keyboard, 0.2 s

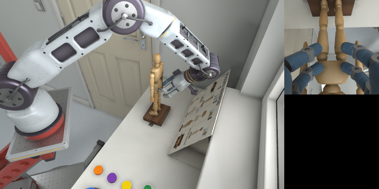R 75 562 645, -61 72 34, -48 1 -88, 28, tips 18 -22 146, 18 22 146, -18 22 147, -18 -22 146. Base. Camera 774, -4 67 74, 100 7 0

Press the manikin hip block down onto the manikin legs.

> f3 s1 x1 middle 0 -1 0
